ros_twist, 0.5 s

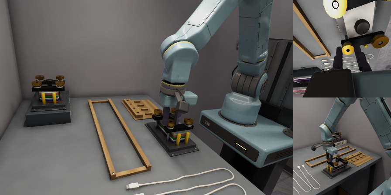R 508 87 88, 0 0 -100, -100 6 0, 27. Camera 769 461 318, -42 -84 -34, -91 41 11

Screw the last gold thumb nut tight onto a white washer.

twist: {linear: {x: -0.017, y: -0.022, z: 0.000}, angular: {x: 0.00, y: 0.00, z: -2.10}}
gripper: {position: 0.018}
